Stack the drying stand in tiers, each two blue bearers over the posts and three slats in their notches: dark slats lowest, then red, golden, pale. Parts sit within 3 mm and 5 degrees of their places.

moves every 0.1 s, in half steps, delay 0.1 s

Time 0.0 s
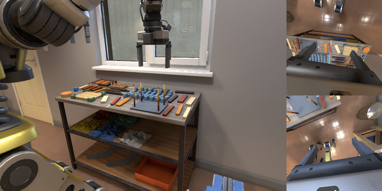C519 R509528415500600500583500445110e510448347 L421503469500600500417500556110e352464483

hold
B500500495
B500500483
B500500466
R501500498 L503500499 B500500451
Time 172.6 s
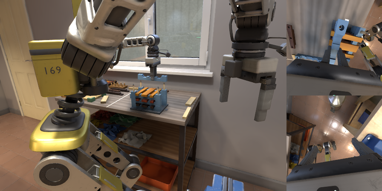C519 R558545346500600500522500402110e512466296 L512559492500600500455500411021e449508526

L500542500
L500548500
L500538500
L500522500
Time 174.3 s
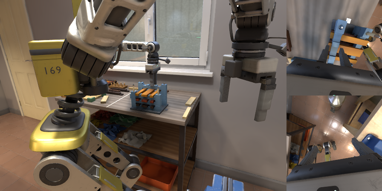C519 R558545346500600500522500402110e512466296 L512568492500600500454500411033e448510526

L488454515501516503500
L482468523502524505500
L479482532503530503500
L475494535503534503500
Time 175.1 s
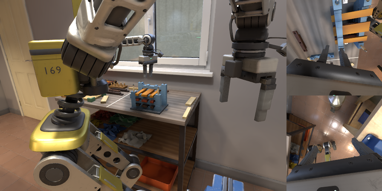C519 R558545346500600500522500402110e512466296 L503558504496600505423500437033e439507525

L475500537505536504500
L475500537506536502500
L475500537506538502500
L475502537507538503500
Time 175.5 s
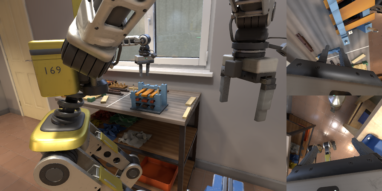C519 R558545346500600500522500402110e512466296 L498558512496599510408500460033e431505524

L475506537506536502500e462498492
L475516537506536500500e459500490
L476526538506536500500
L475536537506538500500
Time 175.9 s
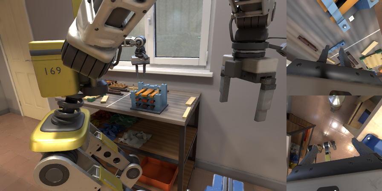C519 R558545346500600500522500402110e512466296 L492560520498599516401500486033e423505522

L475546537506538500500
L475552535506536500500
L477552536506536500500
L476552538507536498500
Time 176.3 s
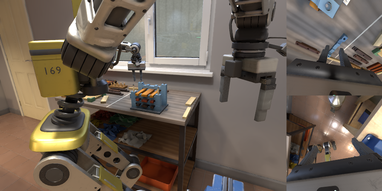C519 R558545346500600500522500402110e512466296 L487570528503598520401500514033e416503519

L476552538507536498500
L479552532505532498500e482498491
L483548526503526497500
L488542519503520499500
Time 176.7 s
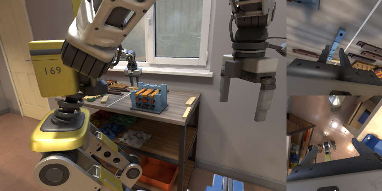C519 R558545346500600500522500402110e512466296 L482582535509597523408500538033e411501517

L491532512503512499500
L496522505
L499510502500502500500
L502504501
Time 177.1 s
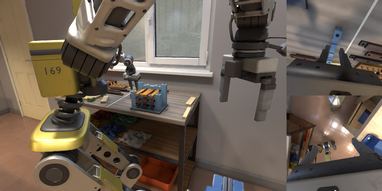C519 R558545346500600500522500402110e512466296 L481588537512597523411500545033e411501517

hold
hold
hold
L501512498
L499524497
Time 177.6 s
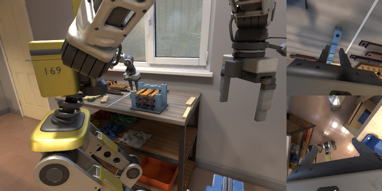C519 R558545346500600500522500402110e512466296 L481588537512597523411500546033e411501517

L498534499
L500538500
L501532498
L501520498
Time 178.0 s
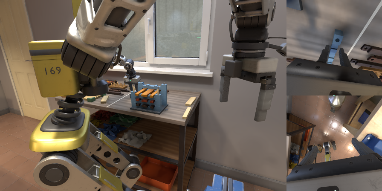C519 R558545346500600500522500402110e512466296 L481595537512597523411500546033e415502519

L500510500
hold
hold
L500500500500500500467
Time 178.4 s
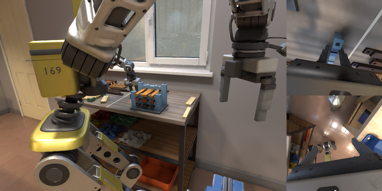C519 R558545346500600500522500402110e512466296 L481598537512597523411500546033e416502519

hold
hold
hold
L500498500
L500488500
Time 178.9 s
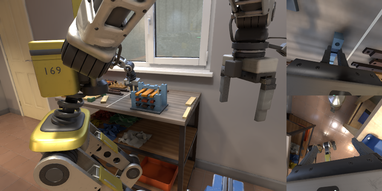C519 R558545346500600500522500402110e512466296 L481598537512597523411500546021e416502519

L501474498500498500500
L502450494500494500500
L505430487500490500500e469494486
L510414474500484500500e471498486
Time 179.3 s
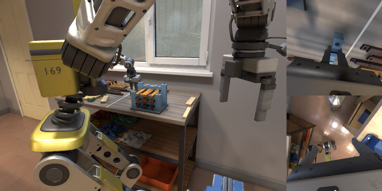C519 R558545346500600500522500402110e512466296 L481590536511597523410500543021e414501518

L517406464500476500500e486504492
L518404455500470500500
L520406450500466500500
L521408446500464500500
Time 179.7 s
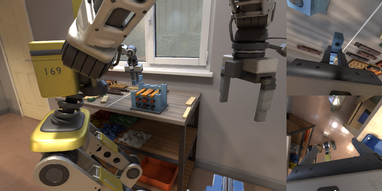C519 R558545346500600500522500402110e512467296 L484570528507597525403500525021e410502516

L523416447500464500500
L523432447500464500500
L522450444500464500500
L523472442499462502500
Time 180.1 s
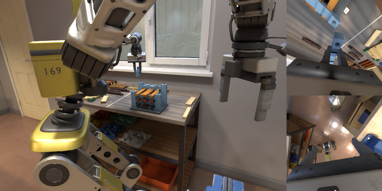C519 R558545346500600500522500402110e512466296 L489553516500597526400500498021e418503520

L523488442500462500500
L523496442500462500500
L523500442500462500500
L525502443500462500500
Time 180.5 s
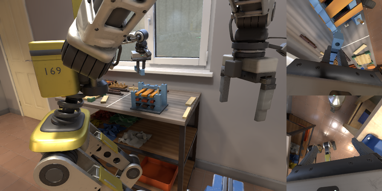C519 R558545346500600500522500402110e512466296 L494551504492597525404500471021e433506525

L523500442500462500500e578506505
L521500442500460500500e575502500
L523500442500460500500e572500496
L523500440500462500500e572506492
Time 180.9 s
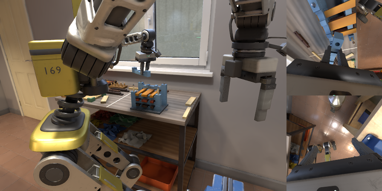C519 R558545346500600500522500402110e512466296 L499551491485597522417500445021e450507526

L523500440500462500500e572500487
L522500440500462500500e565488487
Re498498499 L523500442500462500500e558478484
L521506446501464498500e552478482
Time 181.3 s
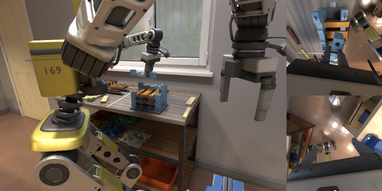C519 R558545346500600500522500402110e512466296 L504551479480596517435500424021e466507523

L519512452501468498500e543484485
L514520465500478500500e530490488
L509526478500486500500e521504491
L504526489500492500500e510510495
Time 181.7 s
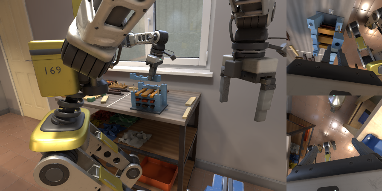C519 R558545346500600500522500402110e512466296 L507553470477596513451500413021e475503520

L501520496
L500512500
hold
L500502500
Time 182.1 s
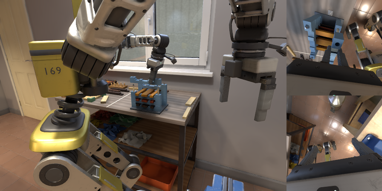C519 R558545346500600500522500402110e512466296 L508558469477597512454500411021e477505519

hold
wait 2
L500504500
L500510500
L500520500
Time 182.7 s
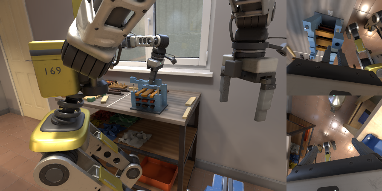C519 R558545346500600500522500402110e512466296 L508558469477597512454500411021e477505519

L502532501
L500544500
L500548500
L500538500
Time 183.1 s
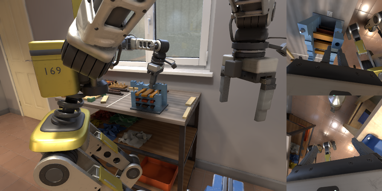C519 R558545346500600500522500402110e512466296 L508565469477596512454500411021e477508519

L500522500
L500510500
hold
hold
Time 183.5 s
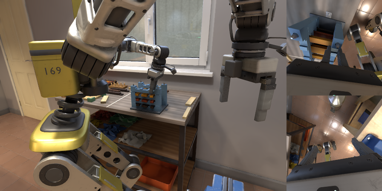C519 R558545346500600500522500402110e512466296 L508571469477597512454500411021e477511519

hold
L500498500498500499510
hold
L500500500500500500500
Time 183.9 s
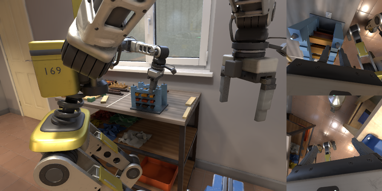C519 R558545346500600500522500402110e512466296 L508571469477597511454500411031e477511519

hold
L500496500
L498486499
L499470504
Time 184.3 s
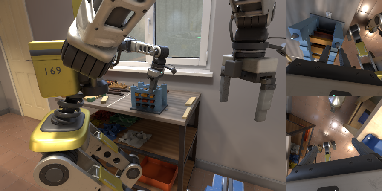C519 R558545346500600500522500402110e512466296 L508571469477597512454500411031e477510519

L498454510
L494448526501500498500
L489452545500498496500
L482466568500496496500
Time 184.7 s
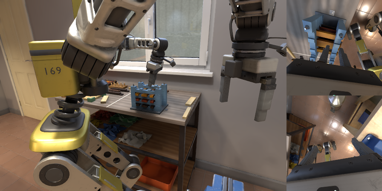C519 R558545346500600500522500402110e512466296 L507561473478597512455501411031e474507520

L476484587500496494500
L474494599501496492500
L472498603501496492500
L472498605503496493500
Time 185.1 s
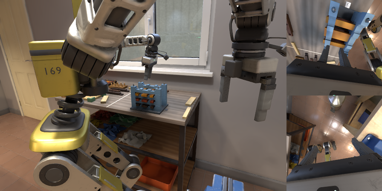C519 R558545346500600500522500402110e512466296 L502557492483598511457503410031e454506525

L473500606503496493500
L474502604501498492500
L472504603501498492500
L472510603503496493500
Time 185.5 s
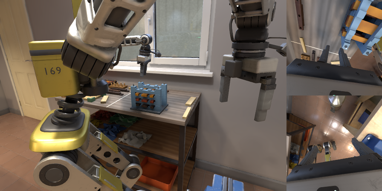C519 R558545346500600500522500402110e512466296 L496557514489599511460506409031e434506525

L473520601503496493500
Re502500501 L474530599503498493500e459506488
L475536597501498492500
L477540596501496492500
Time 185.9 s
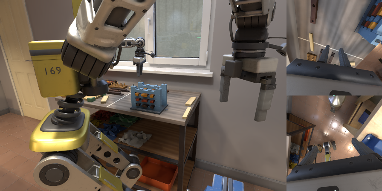C519 R558545346500600500522500402110e512466296 L490562536494599512463509408031e422507522

L475542597503496493500
L475542597503498493500
L475542596503498493500
L476544594503496493500
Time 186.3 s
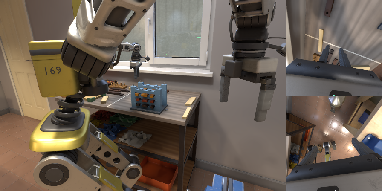C519 R558545346500600500522500402110e512466296 L484571557499599513466512407031e419507521

L477544590503496493500
L480546578502498494500
L487550559502500494500
L494546538
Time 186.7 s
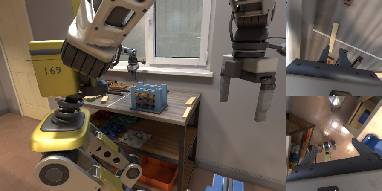C519 R558545346500600500522500402110e512466296 L479581575503599515468515406031e423507522

L497538518
L502526507
L502514501
hold
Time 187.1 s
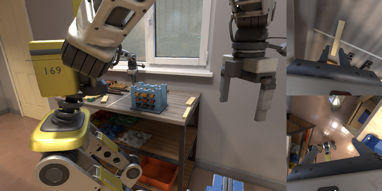C519 R558545346500600500522500402110e512466296 L478588579504599515468516406031e428508523

hold
L500500500
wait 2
L500512500498498499500
L502524501
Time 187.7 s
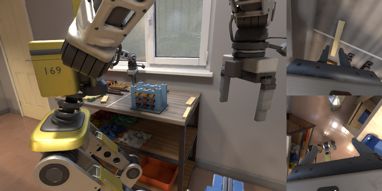C519 R558545346500600500522500402110e512466296 L478589579505599515468516406031e428508524

L502536501500500500500
L500540500
L500532500
L500520500
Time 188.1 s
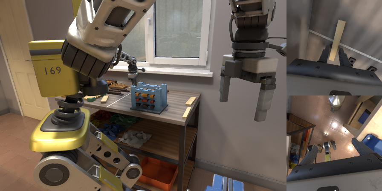C519 R558545346500600500522500402110e512466296 L478596579505599515469515406031e432509524

hold
hold
hold
L500500500500500500469
hold
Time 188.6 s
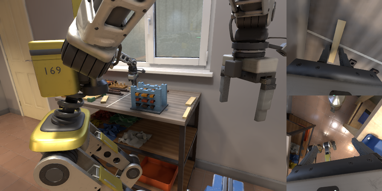C519 R558545346500600500522500402110e512466296 L479598579505599515469515406031e433509525

hold
hold
L500494500
L500484500
L501464498501498498500
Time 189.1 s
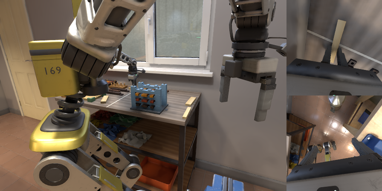C519 R558545346500600500522500402110e512466296 L479598579505599514469515406019e433509524

L504442491501496498500
L508430475500492500500e461496491
L515430456499484502500e459500488
L521438435500474500500e465498491
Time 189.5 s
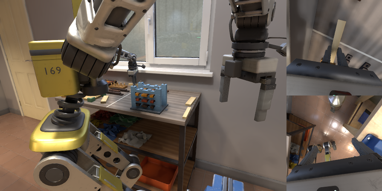C519 R558545346500600500522500402110e512467296 L479587576505599515472516405019e426507523

L528446419500468500500e473496492
L530454408498464499500e483498493
L531458405498462499500e494500498
L532458403498460499500e504500501
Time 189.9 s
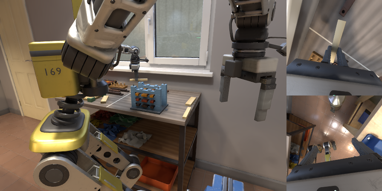C519 R558545346500600500522500402110e512467296 L484576563502599516490516402019e420507521

L533458401497460501500e516500504
L534458402497462501500e526500506
L534458402499462502500e532500511
L533460399500462500500
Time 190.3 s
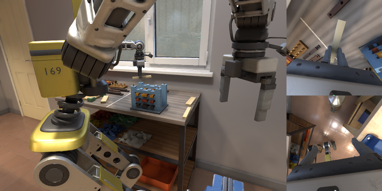C519 R558545346500600500522500402110e512466296 L492565539497599515522516404019e422507522

L533462399498460499500
L533470401498460499500
L533478401497462501500
L533488401497462501500
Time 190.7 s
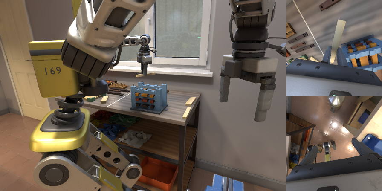C519 R558545346500600500522500402110e512466296 L499557518493599514548516414019e432507524

L533494401500460500500
L533498401500460500500e582490498
L533500401500460500500e587484493
L532504407498462499500e587488487
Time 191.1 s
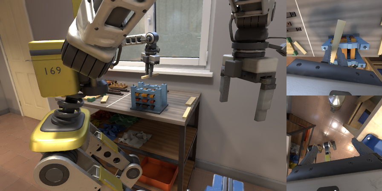C519 R558545346500600500522500402110e512466296 L506555497489599511570516431019e449505526

L530508413498466499500e579500486
L523516430498472499500e564504484
L515526450500480500500
L509528471500488500500
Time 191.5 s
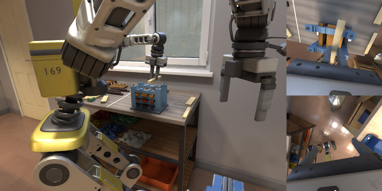C519 R558545346500600500522500402110e512466296 L512557478487599508585516450019e466504523

L504524489500494500500
L501516496
L500508500
hold
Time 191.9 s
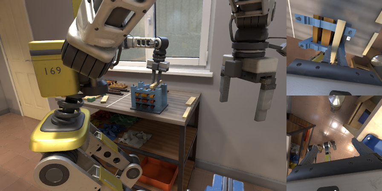C519 R558545346500600500522500402110e512466296 L514562475486599507588516455019e470506522

hold
L503500503
L503502508
L505502510500498500500
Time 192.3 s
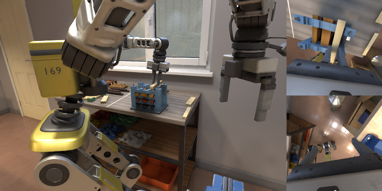C519 R558545346500600500522500402110e512466296 L514563475486599507588516455019e470506522

L506502513
L505504510
L503510508
L502516505
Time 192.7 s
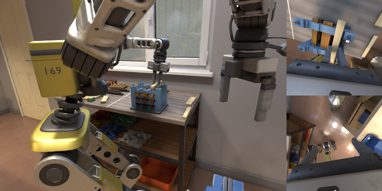C519 R558545346500600500522500402110e512466296 L515564477486599507588516456019e469506522

L501518503
L500514500
L500510500
hold
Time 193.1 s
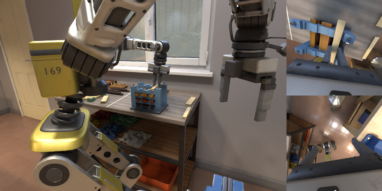C519 R558545346500600500522500402110e512466296 L515567478486599507588516456019e469507522

hold
hold
L500500500500500500510
L500500500500500500508
hold
